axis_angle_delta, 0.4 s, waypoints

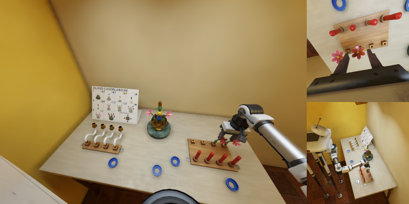R 715 -230 955, 5 2 -100, -22 98 1, 54. Base. Camera 250 32 1483, 73 29 -62, 37 -93 0

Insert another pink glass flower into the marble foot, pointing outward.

position: 0.0 0.0 -3.0; rotation: -0.86 -0.51 -0.01 0.6
base: 0.0 0.0 0.0
